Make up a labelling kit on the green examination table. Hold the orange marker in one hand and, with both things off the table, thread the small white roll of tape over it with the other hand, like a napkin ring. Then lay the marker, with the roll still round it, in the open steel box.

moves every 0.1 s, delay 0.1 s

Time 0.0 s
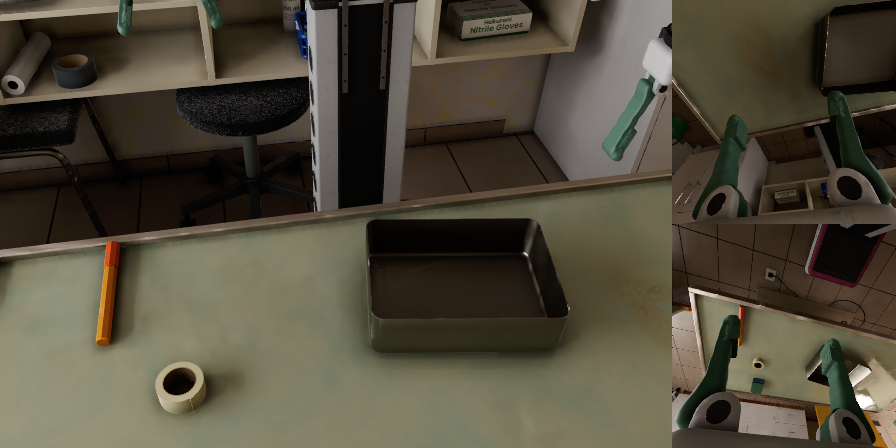C542 R449593447500600500598500517100e402549482 L595611402500600500401500483100e583575459

hold
R500502500 L500502500
R500506500e500506500 L500506500e500506500
R500512500e500512500 L500512500e500513500
R500517500e500517500 L500517500e500518500
R500522500e500522500 L500522500e500520500
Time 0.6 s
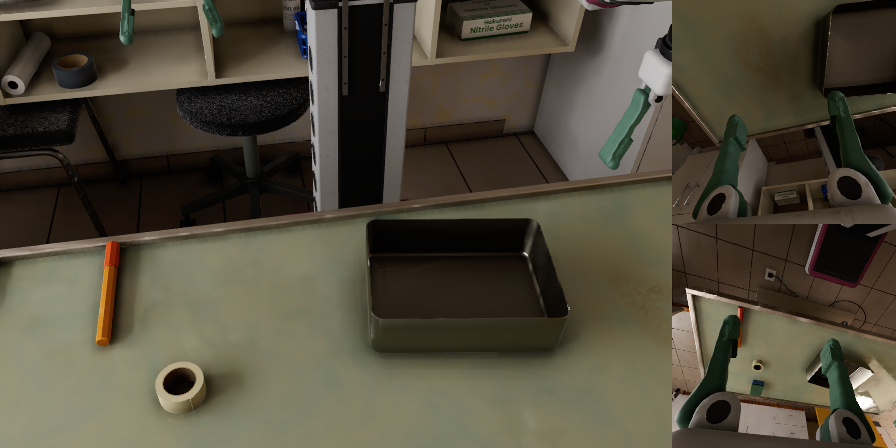C542 R449599447500600500598500517100e402555482 L595616402500600500401500483100e583579459

R500525500e501526501 L500525500e500522501
R500524500e501525500 L500524500e500522501
R500521500e500521500 L500521500e500521500
R500520500e500520500 L500520500e500521500
R500520500e500520500 L500520500e500521500
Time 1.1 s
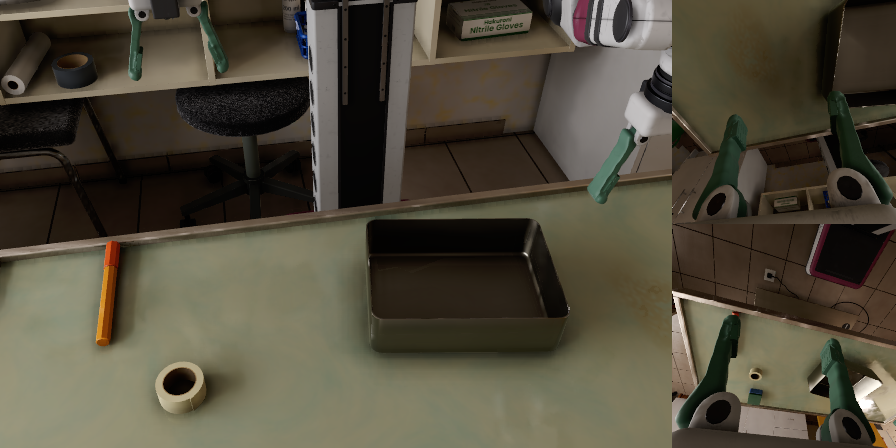C542 R449610447500600500598500517100e402565482 L595628402500600500401500483100e583589460

R500520500e500520500 L501520500e500521500
R500520500e500520500 L500520500e500521500
R500521500e500522500 L500521500e500521500
R500520500e500521500 L500521500e500521500
R500520500e500521500 L500521501e500521500
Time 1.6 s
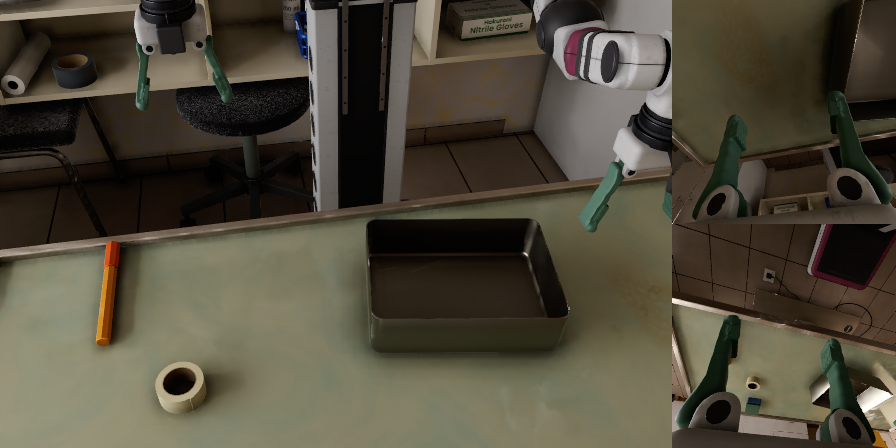C542 R448623447500600500598500517100e402579482 L595641402500600500401500483100e583603459

R501520500e500521500 L500520500e500520500
R501520501e500520500 L500519500e500520500
R500520500e500520500 L500520500e500520500
R500518500e500518500 L501518500e501519500
R500513500e499513499 L500513500e501518499
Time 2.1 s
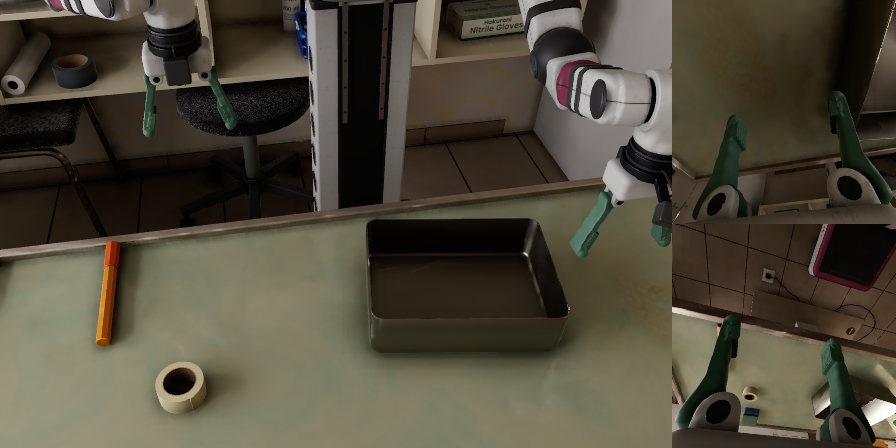C542 R449633447500600500598500517100e402588482 L595651402500600500401500483100e583612460

R500506500 L500506500e501511499
hold
hold
R500501501
hold
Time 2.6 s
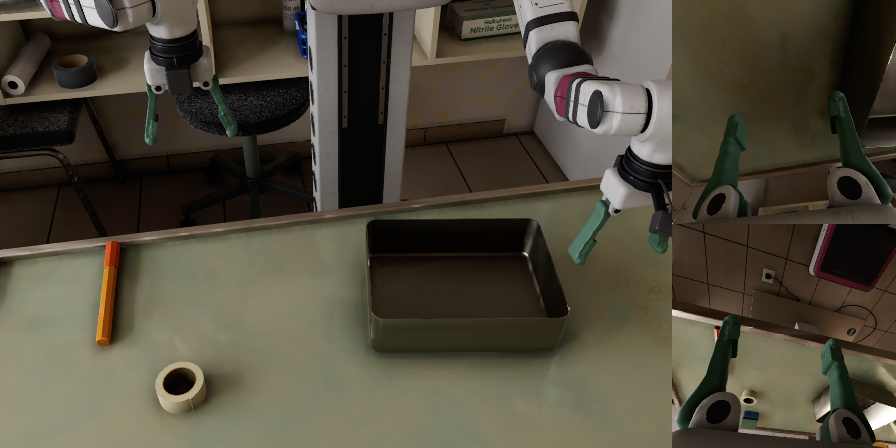C542 R449636447500600500598500517100e402592482 L595653402500600500401500483100e583617459

hold
R501502489498502500488 L500496496500500503500
R501502476495503499500 L500491491500500507500
R502503464493505499500 L499487488500500510500
R503504456492506500500 L498484487501500511500
R504505452492507500500 L496480487501500512500
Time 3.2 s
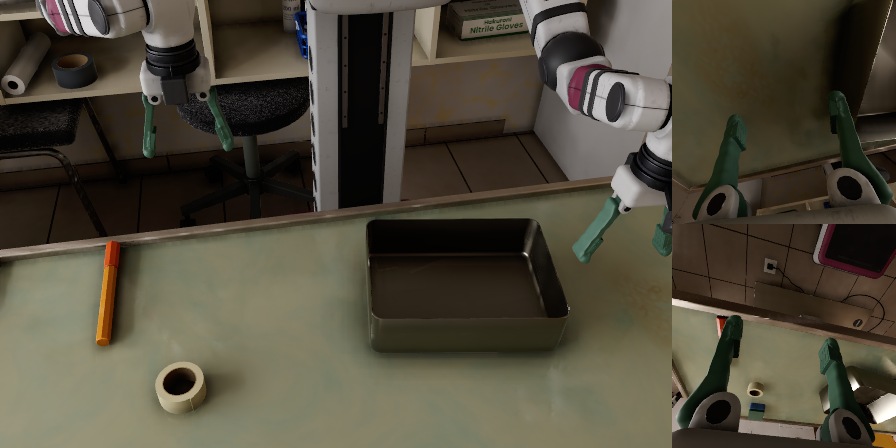C542 R449637435501600492599500511089e407602475 L594649398489599501402489483100e587608455

R505505450491507500500 L493478487500500513500
R506505449491507500500 L490475489499499513500
R506505450491508500500 L487473490498499513500
R507506450491508501500 L484476491497499512500
R507506450491507501500 L481479492497499512500
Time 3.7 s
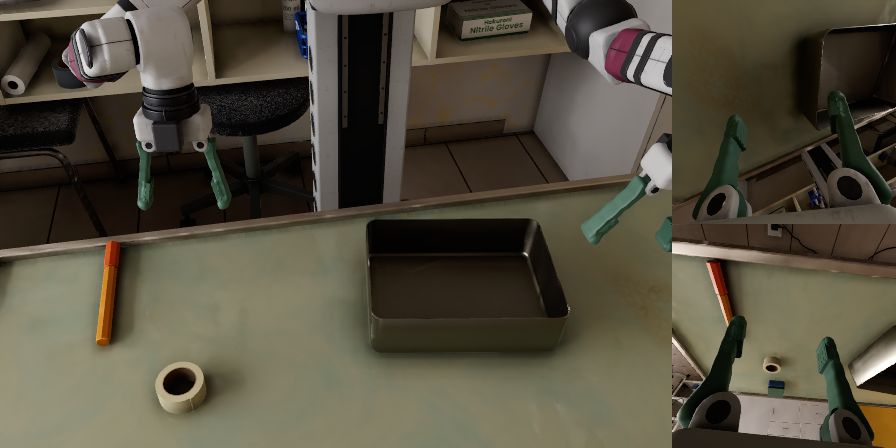C542 R452639410500598480600500499088e418611464 L590637392468595500407468482100e590595451

R507507450491507501500 L478483494497499513500
R507507450491508501500 L477486496497500513500
R507509451491508501500 L475488498497500513500
R506510452491507501500 L474490499498500513500
R505512457491506502500 L475493499498500512500
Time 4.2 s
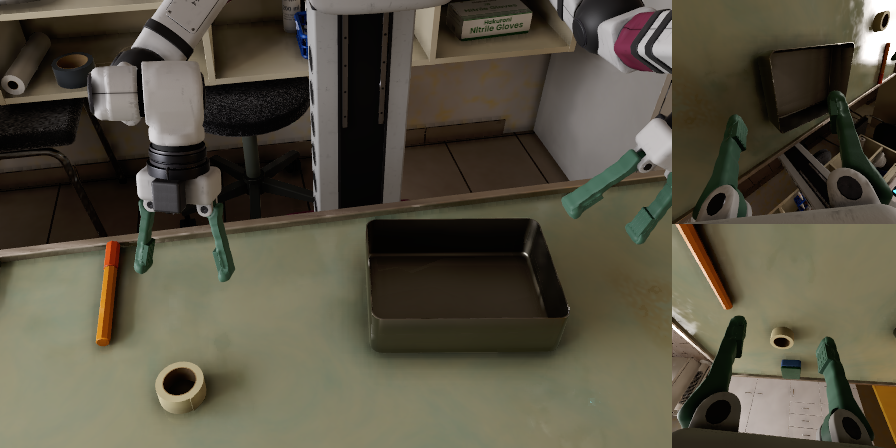C542 R456645380494594466599500483088e437615449 L576627389445583494418445484100e592596451

R503513464491506502500 L477495499498499511500
R501513475493505501500 L482496498499499509500
R500510484495503500500 L487497498499499507500
R499506491497502500500 L492498498499500505500
hold
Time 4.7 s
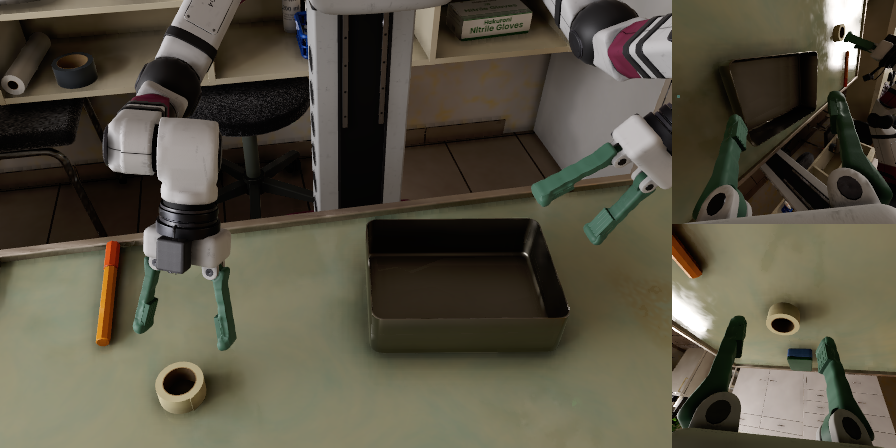C542 R457651365489590457597500475088e445615445 L566625388432573491429431484100e592599452

L499500500
hold
hold
hold
R499505498
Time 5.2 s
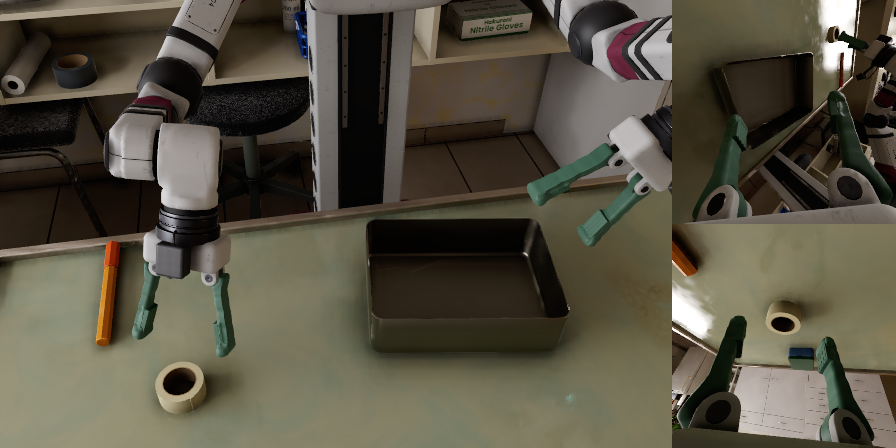C542 R457651365489589456597500475088e445615445 L566625388431572491430431485100e592599452

R499511495
R498516492
R497519490
R498519491
R499517492
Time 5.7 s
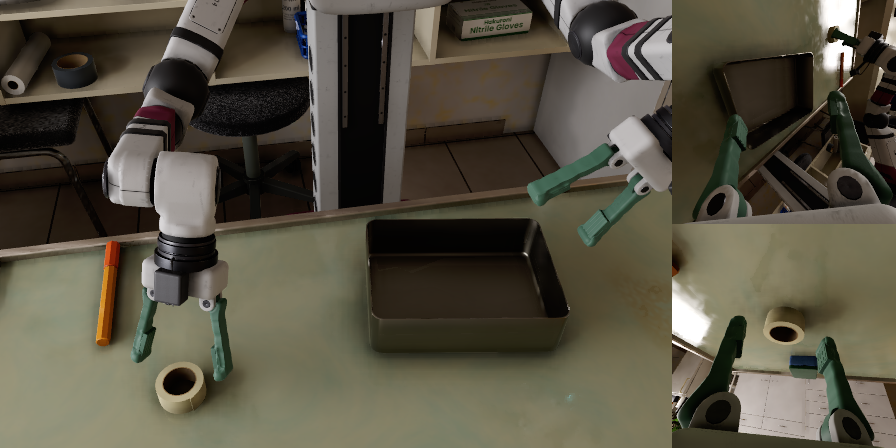C542 R456660361489589457597500475088e448615443 L566625388431572491430431485100e592599452

R498513494
R499509496
R500504498
hold
hold
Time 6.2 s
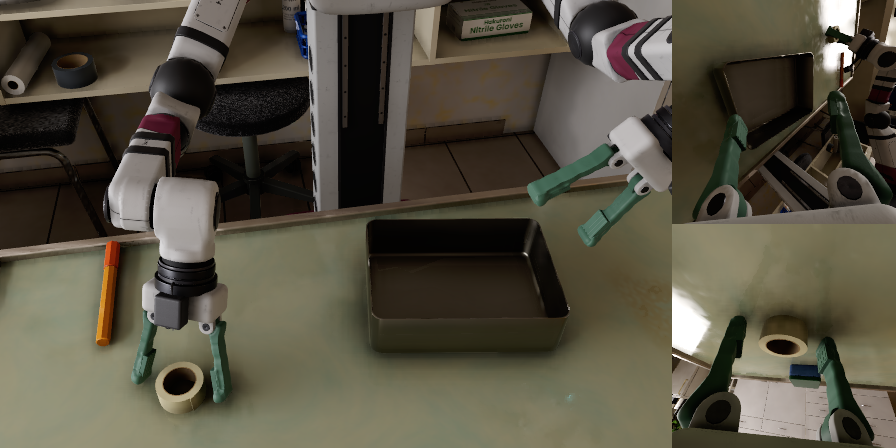C542 R455664359489589456597500475088e450614442 L566625388431572491430431485100e592599452

R500500500500500500460
R500500500500500500460
R500500500500500500460
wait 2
R500499500500500500460
R500499500500500500460
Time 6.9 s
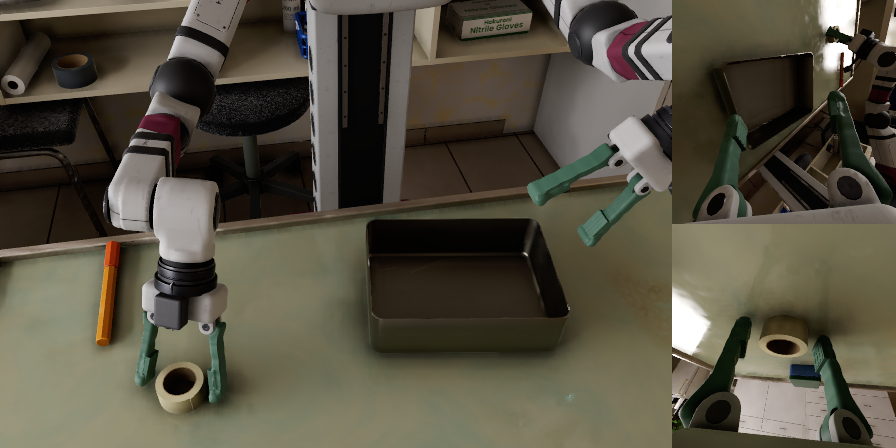C542 R455665358489589456597500475074e450614442 L566625388431572491430431485100e592599452

R500500500500500500460
R500500501500500500460
R500500501500500500490
R500498500500500500490 L500499500500500500488
R500490500500500500490 L497499500499500502500
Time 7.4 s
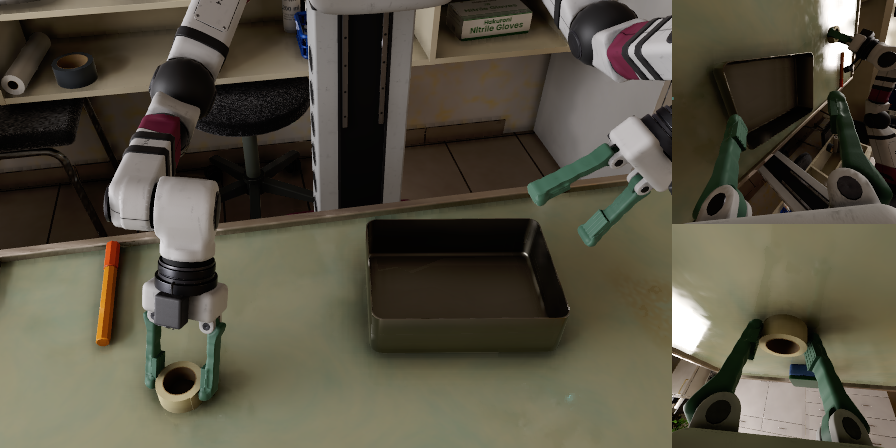C542 R455664359489589456597500475051e450614442 L566625388431572491430431485100e592599452

R502479501500501500500 L493498501499499504500
R504473504502505496500 L489498502500499505500
R506470506504509492500 L486498502499500506500
R507474506506511489500 L484497501499500508500
R507479506507512488500 L482497501499500509500
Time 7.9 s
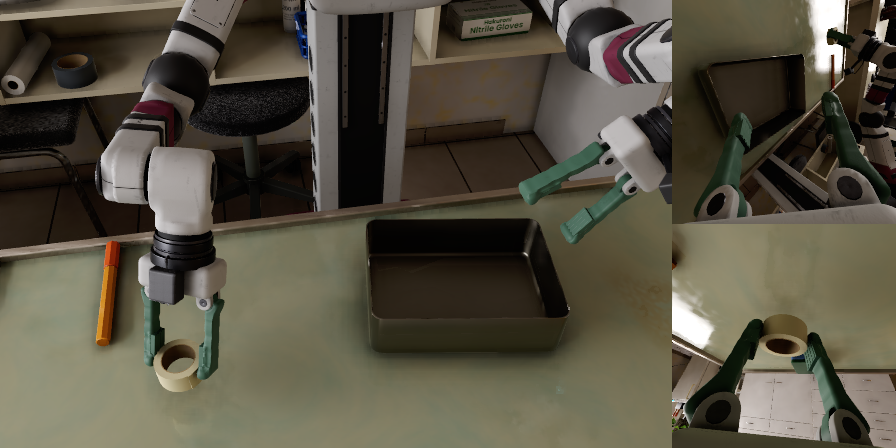C542 R457652360492591460594493466051e448609440 L560624388425565490436425485088e592604454

R508481507507513487500 L480496501499499510500
R509482507506513487500 L480496502499499510500
R509482508506513488500 L480496502499500510500
R509482508506512488500 L480496502499500510500
R510483509507512488500 L480496502499499510500
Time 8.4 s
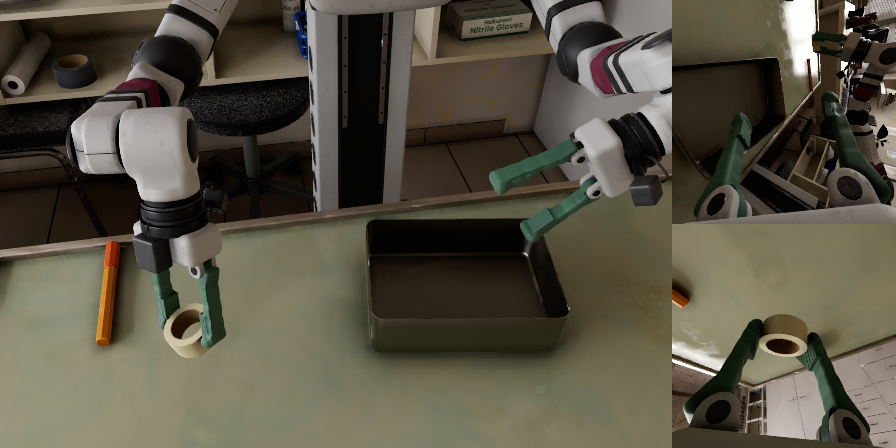C542 R461642364505595471581479445051e447603438 L550622389416552488449415486088e590609456

R511483509507513487500 L481496502499499510500
R511483509506513487500 L481496502499499510500
R511484509506512488500 L480496501498499510500
R511485509506512488500 L480496501498500510500
R512485510506512488500 L480496502499500510500
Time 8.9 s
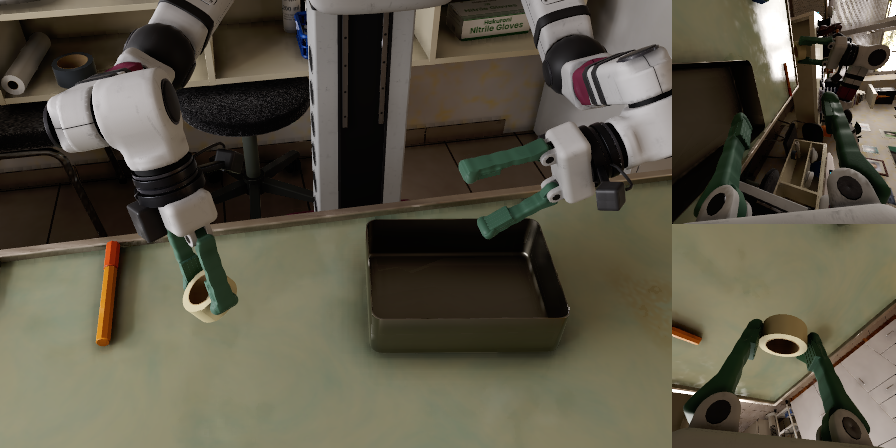C542 R467633369521595479558470425051e446599437 L539620390408535486466407487088e587615459

R512485510507512487500 L481496502499499509500
R512485510507513487500 L481496501499499509500
R513485510506513488500 L481496501499499510500
R513486511506512488500 L480496501499500510500
R513486511506512487500 L481496501499500510500
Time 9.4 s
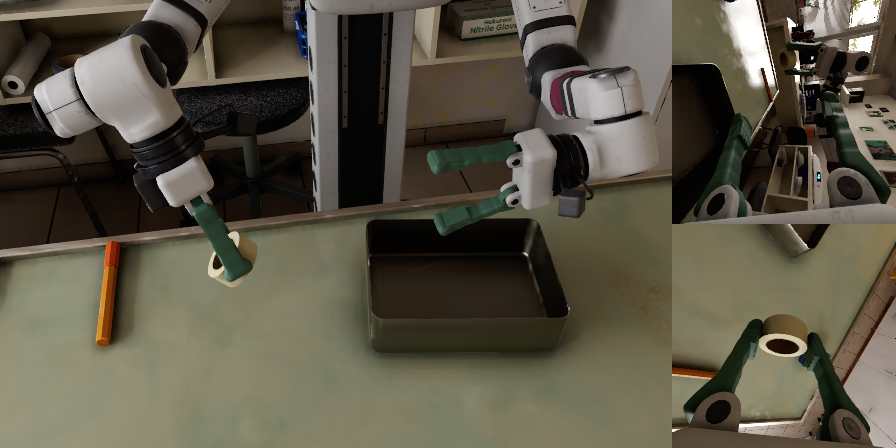C542 R475624375540590482528470409051e442599438 L527617391402515484486402489088e581620461

R513486510506512487500 L481496501499499510500
R514487510507512487500 L481496501499499510500
R514487511507513488500 L481495501499499509500
R514487511506513488500 L481496501498499509500
R514487511506512487500 L482496501498499509500
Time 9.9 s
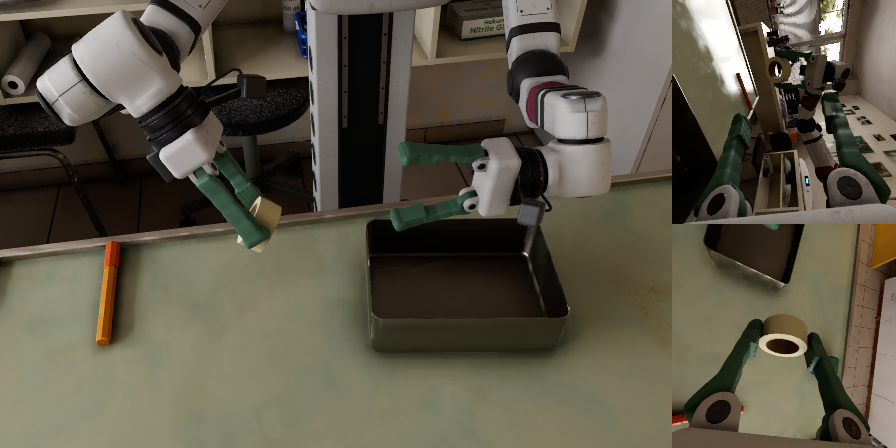C542 R482617380555582481501477403051e439602441 L517615391401499483503400491088e576623462

R514488512507512487500 L484496501499500508500
R514489511506512487500 L486497500500500507500
R514491511506512488500 L489497499500499506500
R513493510506510489500 L491497500499499505500
R510496508504508492500 L493498500499500504500
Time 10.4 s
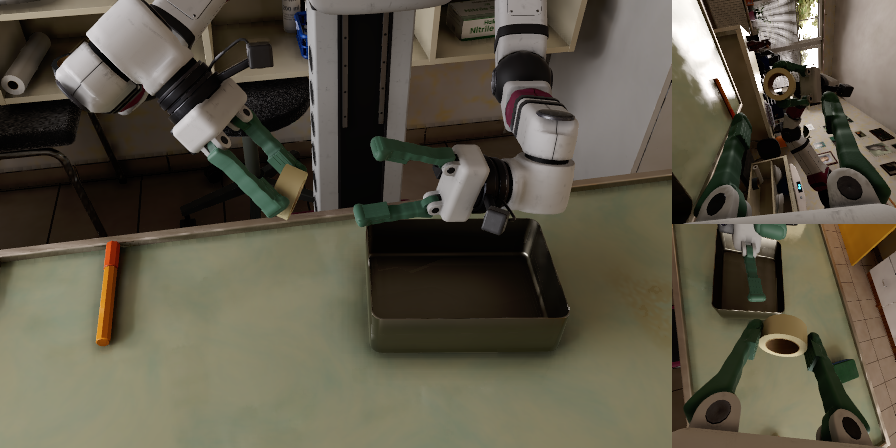C542 R490611387568569474471493404051e435608446 L508613391403483482519402493088e570623463

R506499505502505495500 L495499499500500503500
R503501502501503497500 L497499499
hold
hold
L500500501
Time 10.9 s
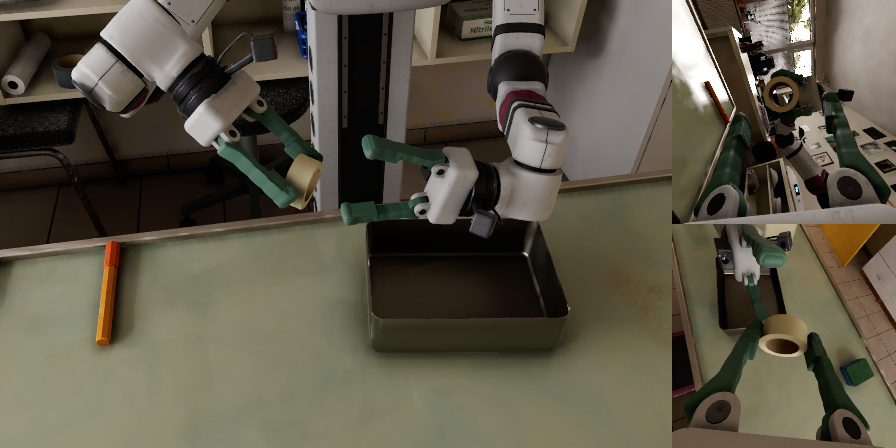C542 R492610388571565471464498407051e434610448 L506613391404479482522403493088e569622462

hold
hold
L493499499
L486498498
L478496497499500500500
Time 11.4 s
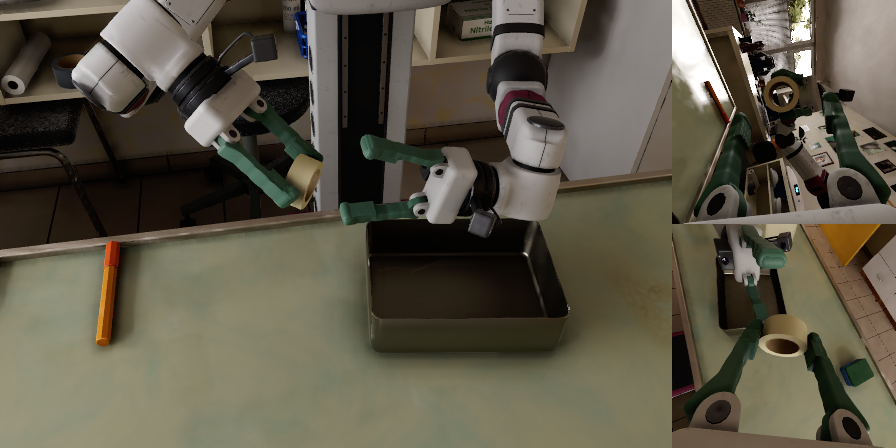C542 R493610388571565471464498407051e434610448 L504613391404479482522403493088e567621462

L474496495
L474495495
L478496496500499500460
R501500501 L483497498500500500460
L489497498500500500460
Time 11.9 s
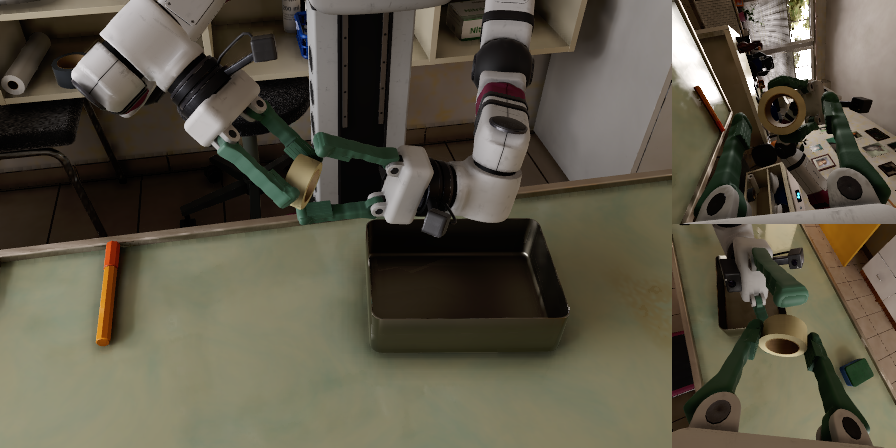C542 R492610388571565471464498407051e434610448 L491611389404479482523403494088e560614458

L495498498
L498499499
L500500500500500500460
L500500500500500500460
L500500500500500500460
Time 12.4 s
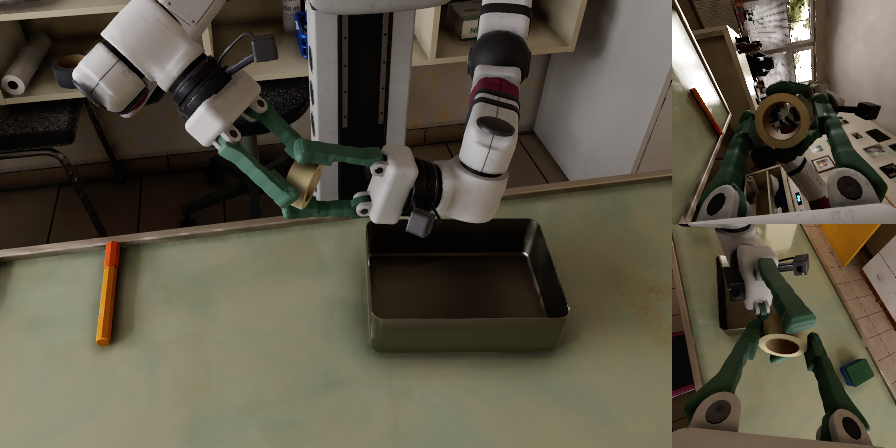C542 R493611389571565471464498407051e434610448 L489610388404479482523403494059e560612457

L500499500500500500460
L500499500500500500490
L500499500500500500490
L500499500500500500490
hold
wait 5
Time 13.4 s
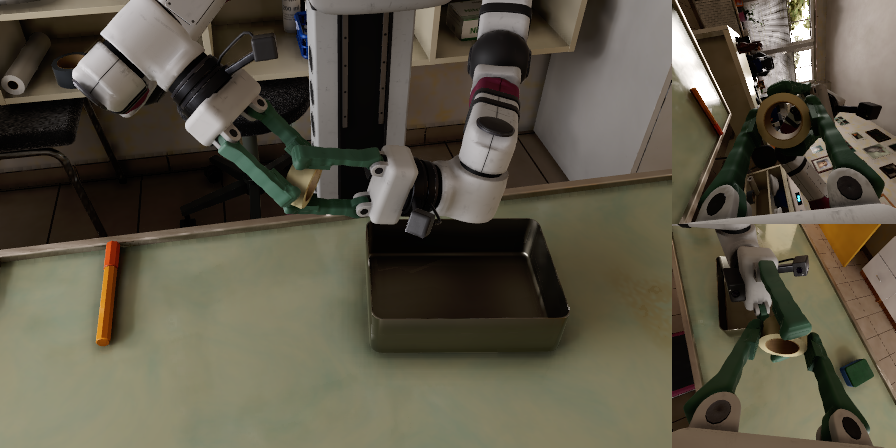C542 R493610389571564471464498407051e434610448 L489610388404479482522403494051e560612457

R500500500500500500521
hold
L500499501
hold
hold
L501500500
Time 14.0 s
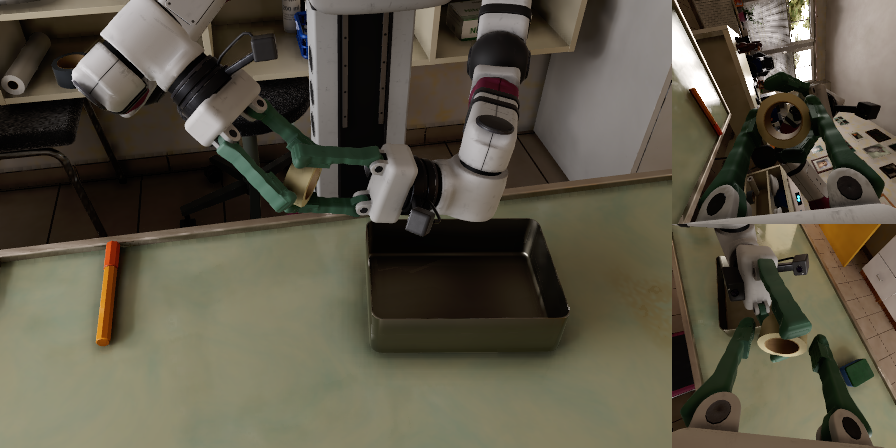C542 R493610388571564471464498407072e434610448 L489610388404479482523403494051e559612457

R495496502
R486488506
R474485511502503501500
R463486515504508503500
R457494518505512504500
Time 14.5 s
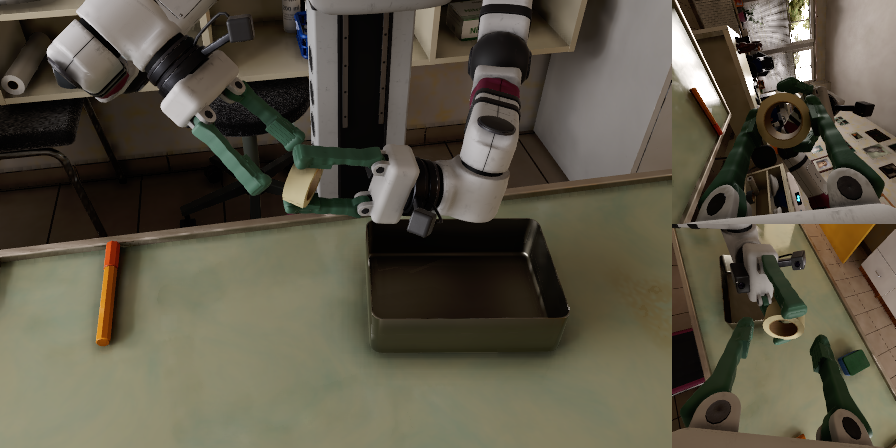C542 R482605393568567469459500409072e424604453 L489610388404479482523403494051e560612457

R455506519507515505500
R457515518508516506500 L504500499500500499500
R459521517508516506500 L511502497500499497500
R460524517507516506500 L521504495499499494500
R461526517507516506500 L529504494499499493500
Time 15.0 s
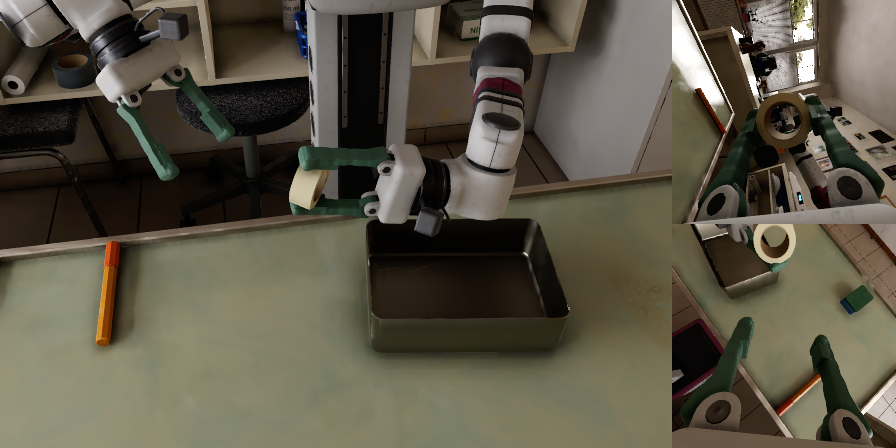C542 R458613403549578461433505426072e406594473 L494611387403484482518402495051e562614457

R463528517508516506478 L534504493499499492500
R463529516508516505500 L538506492499499491500
R463530515507516506500 L539506491498499490500
R464531515507516506500 L537505491498499490500
R465532515508516506500 L534505492499499491500
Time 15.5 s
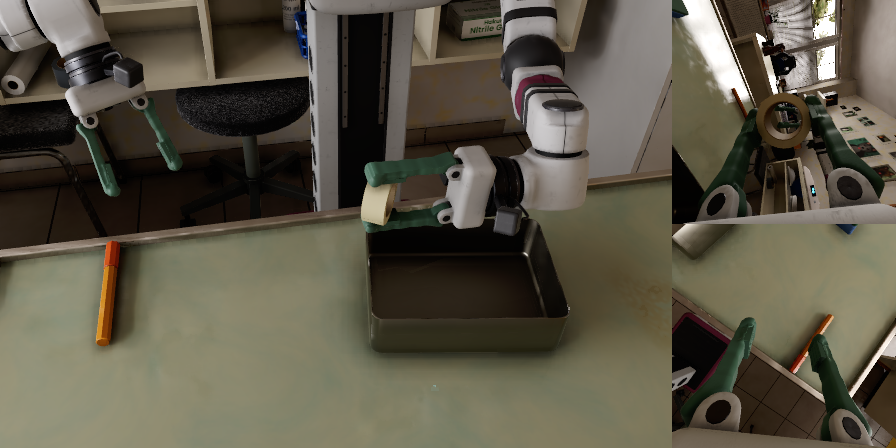C542 R438630411529587460413506451059e399580488 L514614382402500480500400498051e574612456

R466533514508517506500 L529504493499500493500
R468534512507516506500 L522504494499500494500
R472533510507514506500 L516503496499499495500
R479528507506512505500 L510501498500499497500
R488521503504509504500 L504500499
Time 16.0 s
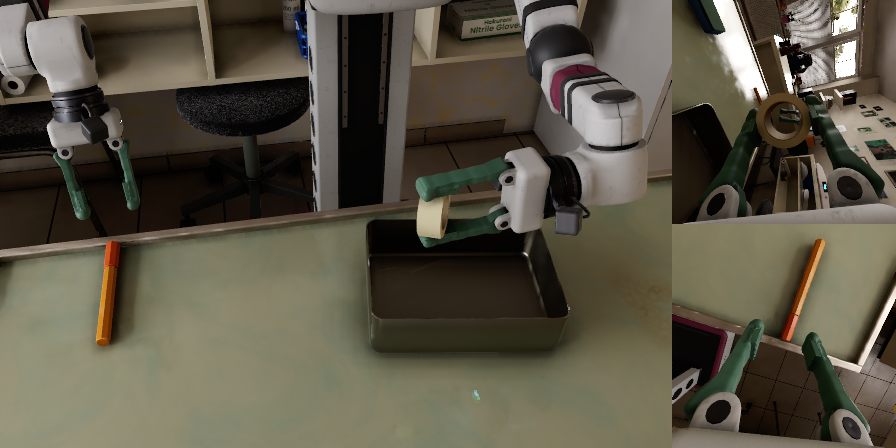C542 R422647417511594466403502476050e399584492 L525615380403510479490401499051e579608454

R495514500502505503500 L501500500
R498506499501502501500
hold
hold
hold
R500500500
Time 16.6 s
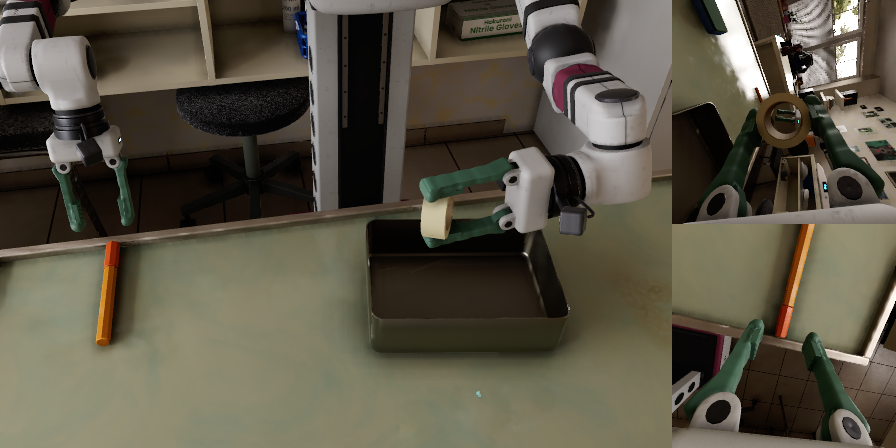C542 R420652417506595469402500482050e399591491 L526615380403510479490401499051e580608454

hold
L500501500
hold
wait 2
R500505499
R500512498
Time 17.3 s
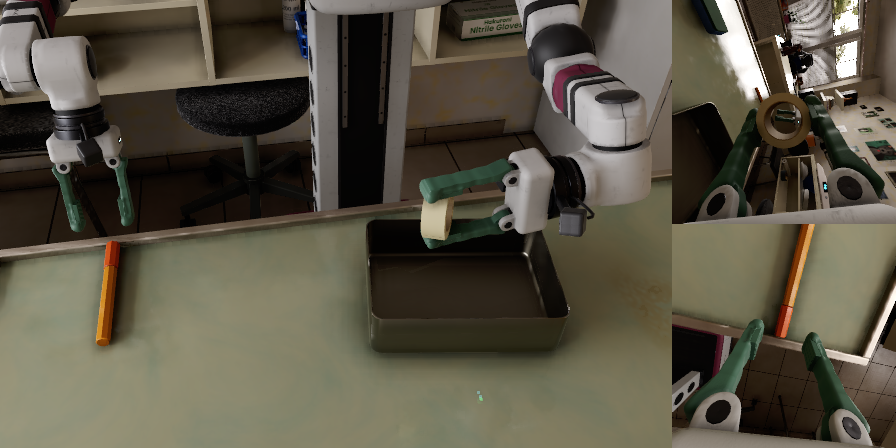C542 R420652417506595469402500482050e400593491 L526616380403510479490401499051e580608454

R501518496
R501521494
R501521493
R501519494 L500500500
R501514496
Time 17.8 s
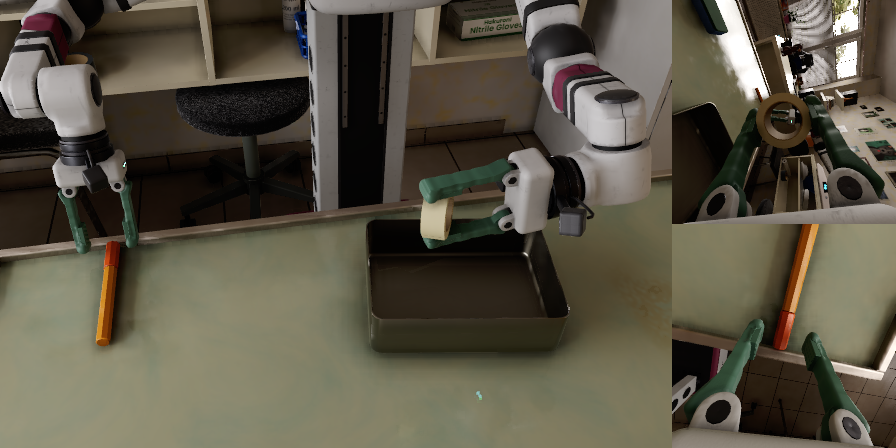C542 R420662414506595469402501482050e404605489 L526616379403510479490401499051e580608454

R501509498
R501504499
hold
hold
R500501500500500500460
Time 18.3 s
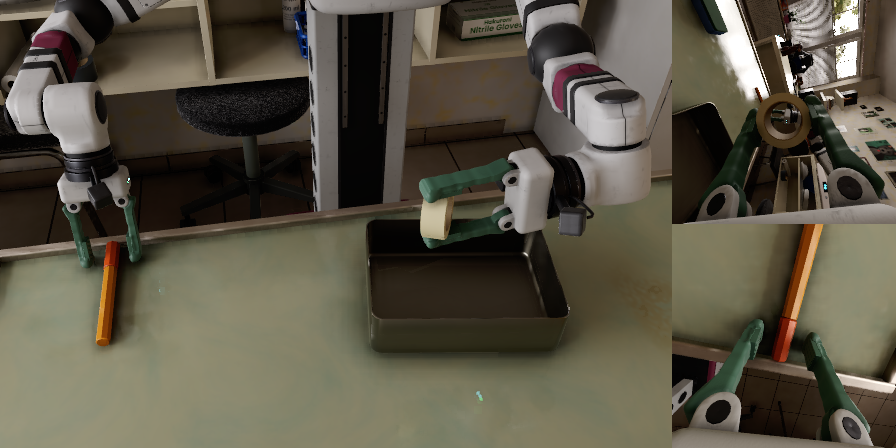C542 R421666413506595468402500482050e405608489 L526616380403510479490401499051e580608454

R500501500500500500460
R500501500500500500460
hold
hold
R500501500500500500460
R500500500500500500465
